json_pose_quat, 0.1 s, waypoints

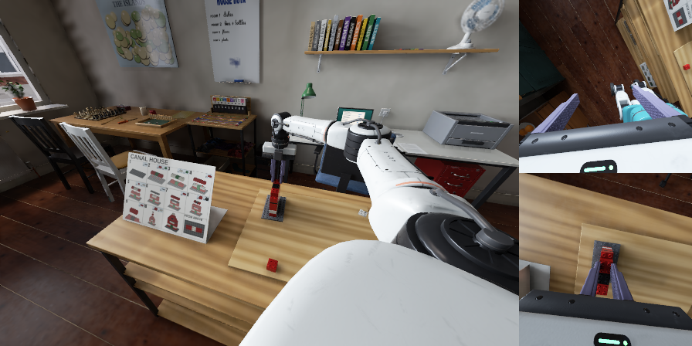R 478 -595 153, 1 0 -100, -88 -48 -1, 25. L 358 258 494, 0 0 -100, 0 -100 0, 128. Base. Head -49 33. Camera 127 -66 597, 55 -64 -54, -76 -65 0
{"right": {"position": [0.478, -0.595, 0.153], "rotation": [0.002, -0.859, 0.512, -0.005], "gripper": 0.025}, "left": {"position": [0.358, 0.258, 0.494], "rotation": [0.001, 1.000, 0.001, 0.001], "gripper": 0.128}, "base": [0.000, 0.000, 0.000], "head": [-0.861, 0.578]}

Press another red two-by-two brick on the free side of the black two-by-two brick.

{"right": {"position": [0.478, -0.595, 0.141], "rotation": [-0.003, -0.860, 0.510, -0.001], "gripper": 0.000}, "left": {"position": [0.358, 0.257, 0.494], "rotation": [0.000, 1.000, 0.001, 0.000]}, "head": [-0.859, 0.577]}
